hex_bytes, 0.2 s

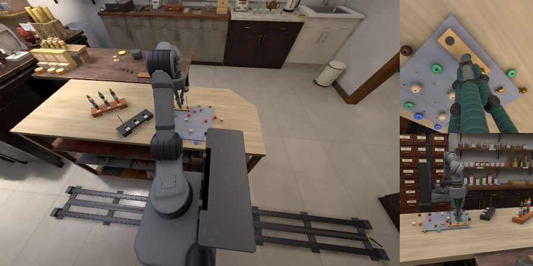R -133 600 680, 0 100 1, 10 -1 99, 15. Camera 661, 0 81 59, 100 0 0

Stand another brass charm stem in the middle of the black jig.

8FA77C725800800800F08
